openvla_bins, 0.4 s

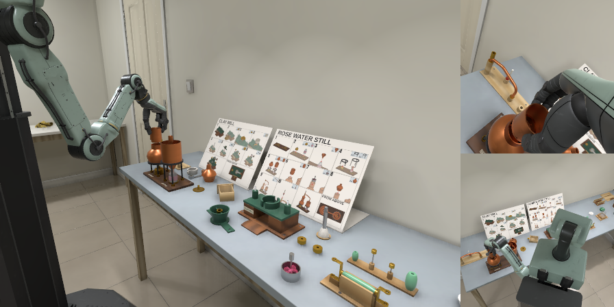R -371 -116 1329, 0 96 28, 57 -23 79, 49, tips 20 22 149, 31 90 150, 8 90 150, -13 52 68. Base. Camera 486, -1 -96 -27

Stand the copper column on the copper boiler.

128 132 129 128 128 127 76 128 128 128 128 128 128 128 128 128 128 128 128 128 128 128
